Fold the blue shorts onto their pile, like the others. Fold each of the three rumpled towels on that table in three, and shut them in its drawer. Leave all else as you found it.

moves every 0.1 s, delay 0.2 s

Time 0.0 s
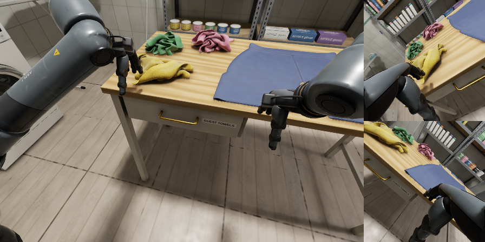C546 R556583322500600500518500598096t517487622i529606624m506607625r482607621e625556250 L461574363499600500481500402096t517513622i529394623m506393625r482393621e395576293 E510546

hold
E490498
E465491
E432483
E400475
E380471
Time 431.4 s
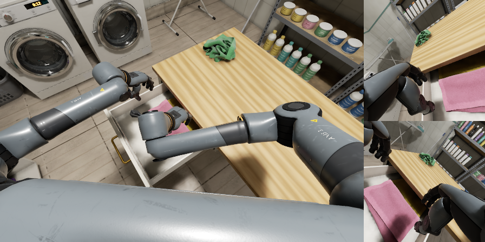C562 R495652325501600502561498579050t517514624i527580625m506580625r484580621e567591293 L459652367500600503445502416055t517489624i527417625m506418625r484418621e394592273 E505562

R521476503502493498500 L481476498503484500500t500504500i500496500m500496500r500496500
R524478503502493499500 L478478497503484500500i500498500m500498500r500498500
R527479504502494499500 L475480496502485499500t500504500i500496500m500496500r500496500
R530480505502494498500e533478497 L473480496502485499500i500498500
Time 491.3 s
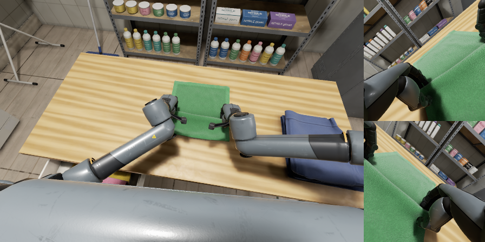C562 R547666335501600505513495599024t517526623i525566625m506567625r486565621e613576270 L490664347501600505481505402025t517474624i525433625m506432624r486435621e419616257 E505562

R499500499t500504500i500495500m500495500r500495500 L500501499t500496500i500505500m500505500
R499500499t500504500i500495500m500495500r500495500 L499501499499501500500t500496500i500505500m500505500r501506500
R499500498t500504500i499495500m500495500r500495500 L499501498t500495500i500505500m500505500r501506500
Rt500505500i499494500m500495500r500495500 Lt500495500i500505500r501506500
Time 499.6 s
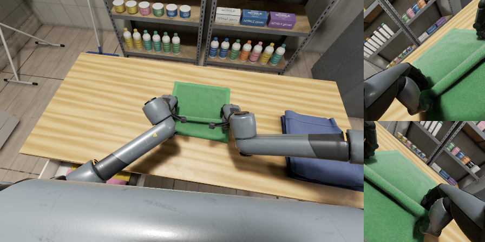C562 R547667335501600502513498599045t517514622i526576625m506576625r485574621e613576271 L490665347500600503480503402040t517484623i526428625m506428625r485428621e422617256 E505562

R500500503t500492500i501507500m500506500r499507500 L500500503t500508500i501495500m500494500
R501501503t500494500 L500500503t500509500i501492500m500492500r499492500
R501501503t500498501 L500500503
Rt500501501i500501500 Lt499503500i500497500
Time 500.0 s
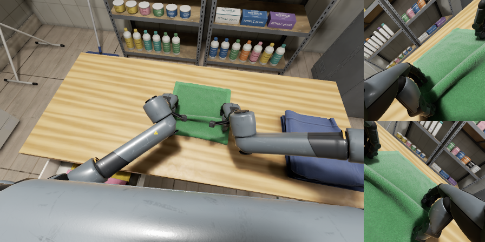C562 R547667337501600502513498599062t517503622i527581625m506582624r484582621e613576271 L490665349500600503480503402057t517494623i527420625m506420625r484420621e423617257 E505562

R500500501t499503501 Lt499500500m500499500r500499500
Rt499504501 Lt499498501
Rt499505501 Lt500496501
Rt500506501 Lt500496501
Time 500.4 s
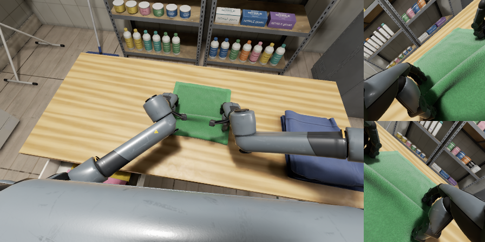C562 R547667338501600502512498599067t517501623i527585625m506584624r484585621e612576272 L490665350500600503480503402067t517498623i527415625m506415625r484415621e423617258 E505562

Rt500506500 Lt500495500
Rt500506500 Lt500495500
Rt500505500
Rt500504500 Lt500497500
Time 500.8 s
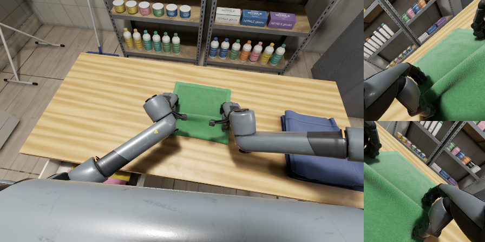C562 R547667338501600502513498599064t516505624i527585625m506584624r484585621e612576272 L490665350500600503480503402064t517496624i527415625m506415625r484415621e423617258 E505562

Lt500497500
Rt501505500i500497500m500498500r500497500 Lt500496500i500503500m500503500r500503500
R500500500502500500500m500499500r501494500 L501500500502500499500t500496500m500501500r501506500
R500499499503500500500t501510500i500494500m500497500r501494500 L502499500t501490500i500506500m500503500r501507500
R499499499t500504500m500496500r500497500 L501499499502500499500t500496500i500504500m500504500r500504500
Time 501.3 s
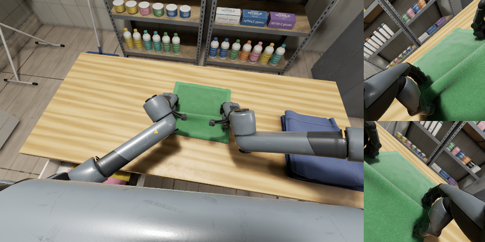C562 R547667338501600502513498599059t516509623i527584625m506584624r484585621e612576272 L490665350500600503480503402059t517491623i527416625m506415625r484415621e423617258 E505562

R499500499t500508500i500496500m500497500r500496500 Lt500492500i500504500m500503500r500504500
Rt501516498i499491499m500494499r500496500 L499501500500500500500t501485498i499509499m500506499r500504500
Rt500502500i500497500m500496500r500497500 Lt500498500i500503500m500504500r500502500
Rt500502500i500498500m500498500r500495500 L500500500t500497500i500503500r500505500
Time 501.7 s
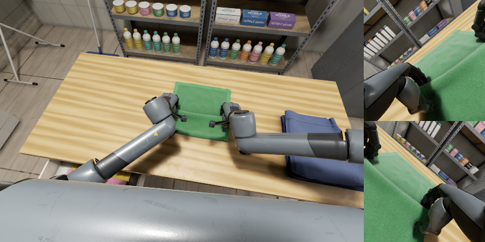C562 R547666337501600505513495599048t517515623i526579625m506580624r485579621e613577271 L491664350501600506480506402048t517484624i526421625m506419625r485421621e422617256 E505562

R500500499t500504499i500496500m500497500r501494500 L500500499t500492499i500506500m500505500r501506500
R499500498t501513498i499491499m500495500 Lt501485497i499510499m500506499
Rt502519495i499488498m500493499 L500500498t501481495i499512498m500508498r500504500
R499501498t502522494i499487497m500491499r500497500 L500500498t502483495i499512497m500508498r500505500
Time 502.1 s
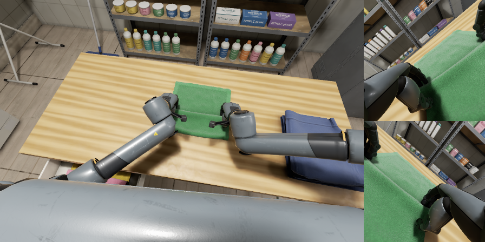C562 R547666337501600505513495599038t517521623i526575624m506577624r485574621e613577271 L490664349501600505480505402038t517478623i526425624m506423625r485426621e422617256 E505562

Rt502519494i499488497m500491498r500495500 L500501498t501488497i499509498m500507499r500505500
R500500498t501512497m500493499r501494500 Lm500505500r500505500
R500499498t501511496i499490498m500494499r501494500 L500500498t501490497i499509498m500505500r500504500
R500500498t501511496i499489497m500494499r500495500 L499500497t501489496i499510497m500506499r500504500
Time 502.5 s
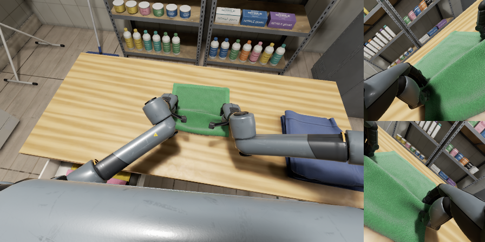C562 R547667336501600505512495599008t519541619i525563623m506568623r486568621e613577270 L490664349501600505480505402008t518460619i525438623m506433623r486433621e422617256 E505562

R500500498t501513495i499488497m500493499r500496500 L499501497t501487495i499512497m500507499r500504500
R500500497t501515494i499487496m500493499r500497500 L499501498t501485494i499513496m500507498r500504500
Rt501516493i499486496m500493498r500497500 L500501497t502485494i499514496m500507498
R500501498t502518492i499485495m500493497r500497500 L500501497t502484493i499515495m500508497r500503500
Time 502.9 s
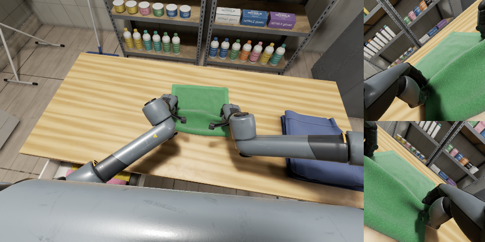C562 R546666335501600505513495599006t519541620i525562623m506564623r486562621e613577270 L490664348501600505480506402005t518459620i525438623m506436624r486438621e422617255 E505562

R499501497i499485495m500492497r500497500 L499501497t502484493
R499500497t502519492 L499502496i499516494m500508497r500502500
R500500497i499485495r500498500 L499502496t502483492m500508497
Ri499484494 Lr500501500
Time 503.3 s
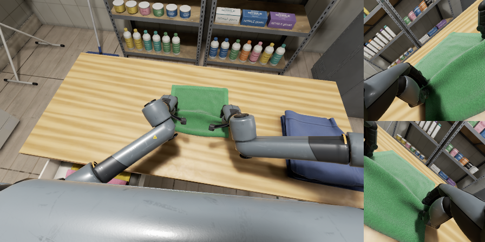C562 R546667334501600505513495599004t518541620i525561624m506562623r486559621e613577269 L490664347501600506480506402003t518457620i525439624m506437624r486442621e422617254 E505562

R500501499t502520491m500492497r500498500 Lr500501500
Lm500508497
Ri499483494
Rm500492497
Rr500499499 Lm500509497
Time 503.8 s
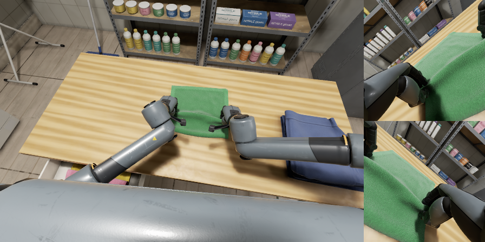C562 R546666334501600505513495599003t518541621i525560624m506561624r487557622e613577269 L490664346501600506480506402002t518457620i525439624m506438624r487443621e421617253 E505562

Rr500498499 Li499516494
Rt502521490m500491497 Lt502483492
Ri499483493 Li499517494r500501500
Lt502482492
hold
Rt502522490 Lr500501500
R500500500
R500499500 L499500499m500509497
R500497499r500499500 L499498498i499517493m500509496
R500494498i499482493 L499496498
R499492497 L499493498t503481491i499518493m500509496
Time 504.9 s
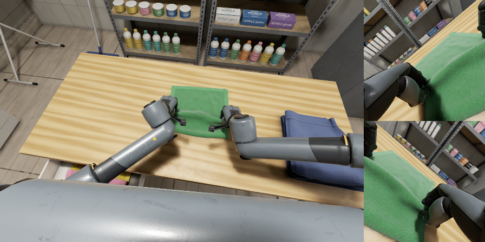C562 R546666334501600505513495599003t518541621i525560624m506561624r487555621e613577269 L490664346501600506480506402002t518457620i525439625m506438625r487445621e421617253 E505562

R499490497 L499490497
R499489497 L499489496
R500490497 L499490497r500501500
R500491497 L500492498499499501500
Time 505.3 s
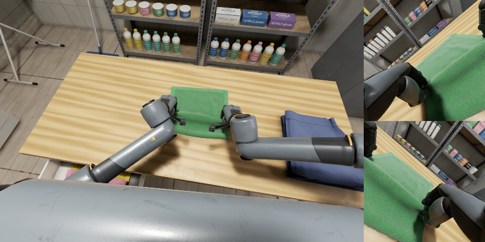C562 R546663332501600505513495599003t518541621i525560625m506560624r487555621e615576268 L490661344501600505480505402001t518457620i525440625m506439625r487445621e420617253 E505562

R500493498 L500494498m500509496
R500496499501500500500e501495502 L500496499500500500500
R500498500e500497502
hold
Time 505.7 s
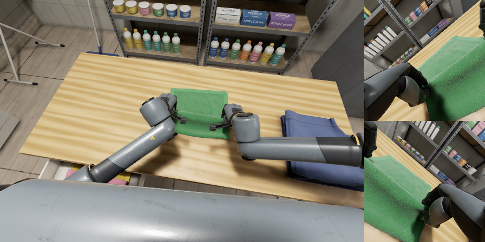C562 R546659331501600505513495599003t518541621i525560625m506560624r487555621e616574267 L489658343500600505481505402001t518457620i525440625m506439625r487446621e420617252 E505562

hold
hold
R500504501 L500502501
R501507502 L501506503
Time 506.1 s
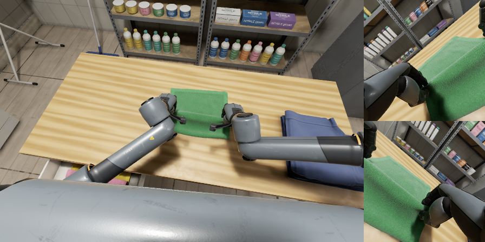C562 R546659331501600506513494599003t518541621i525560625m506560624r487555621e616573268 L489657343501600505481505402001t518457620i525440625m506439625r487446621e420617252 E505562

R501509504499500500500 L501508504
R500509505t502520492i499484494 L501509504t502483493i499516494
R500506504t501515495i499487496m500494498 L500505503t502487495i499514495m500507497
Rt501513495i499488496 L500502502t501489496i499513496
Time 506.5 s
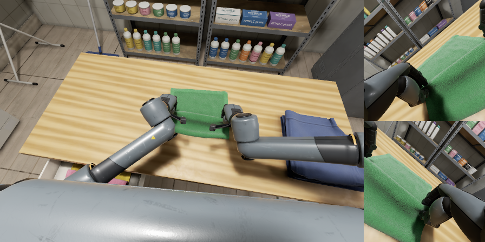C562 R546662332501600505513495599003t518541621i525560625m506560624r487555621e615574268 L490660344501600505481505402001t518457620i525440625m506439625r487446621e421617253 E505562

Rt500508497i499491497m500496498r500501500 Lt501494498i499510497m500505498r500498500
Rt500499500i500497499m500499500r500504500 Lt500503501i500504498m500502499r500495500
R501500500t499493502i500501500m500501500r499506500 Lt499509503i500500499m500499500r499493500
Rt499493501i500502500 Lt499510503i500499500
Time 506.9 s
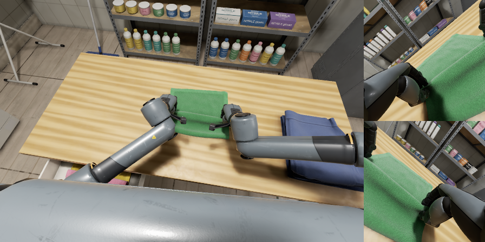C562 R546663333501600505513495599004t518540622i525559625m506560625r487555621e614575269 L490661345501600505481505402002t518458621i525440625m506439625r487445621e421617253 E505562

Rt499494501 Lt499508502m500499500
Rt500495501i500502500m500501500r500502500 Lt500507500i500497500m500498500r500497500
Rt500496500i500503500m500503500r500504500 Lt500504500i500497500m500498500r500497500
Rt500498500 Lt500502500m500498500
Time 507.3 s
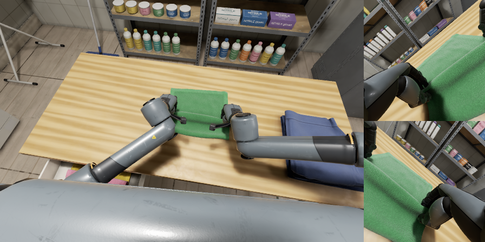C562 R546663333501600505513495599013t517532624i525561625m506561625r486561621e614575269 L490661345501600505481505402013t517468624i525439625m506438624r486439621e421617253 E505562

L500500501
R500500501t500499500i500501500m500501500r500502500 Lt500501500i500498500m500497500r500497500
Rt500497500i500503500m500503500r500503500 Lt500502500i500497500m500497500r500497500
hold
